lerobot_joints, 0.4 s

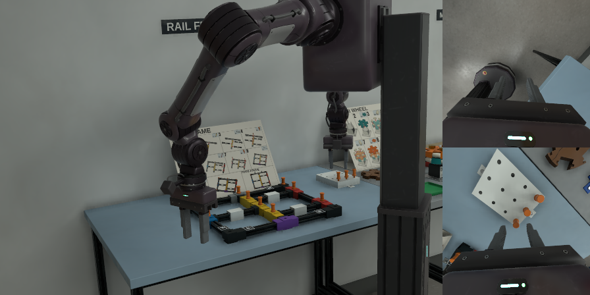R joints 23 89 -83 86 -31 2 -11, 228 -563 89, 0 0 -100, -99 -17 0, 44. L joints 57 85 -99 111 -50 -17 10, 300 394 152, 0 0 -100, 98 -17 0, 44. Torso joints 900. Base. Camera -315 1323 602, 48 -85 -21, -87 -48 -6
{"right_j1.pos": 23.5, "right_j2.pos": 88.6, "right_j3.pos": -82.9, "right_j4.pos": 85.7, "right_j5.pos": -30.7, "right_j6.pos": 2.3, "right_j7.pos": -11.2, "right_grip.pos": 40, "left_j1.pos": 56.9, "left_j2.pos": 84.6, "left_j3.pos": -99.1, "left_j4.pos": 110.6, "left_j5.pos": -50.3, "left_j6.pos": -16.6, "left_j7.pos": 10.3, "left_grip.pos": 40, "t1.pos": 900.3, "forward.pos": 0.0, "left.pos": 0.0, "turn_left.pos": 0.0}

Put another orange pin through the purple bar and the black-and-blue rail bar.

{"right_j1.pos": 22.9, "right_j2.pos": 86.2, "right_j3.pos": -83.1, "right_j4.pos": 82.9, "right_j5.pos": -30.0, "right_j6.pos": 2.5, "right_j7.pos": -11.6, "right_grip.pos": 38, "left_j1.pos": 56.9, "left_j2.pos": 84.5, "left_j3.pos": -99.1, "left_j4.pos": 110.6, "left_j5.pos": -50.3, "left_j6.pos": -16.6, "left_j7.pos": 10.3, "left_grip.pos": 40, "t1.pos": 900.3, "forward.pos": 0.1, "left.pos": 0.0, "turn_left.pos": 0.0}
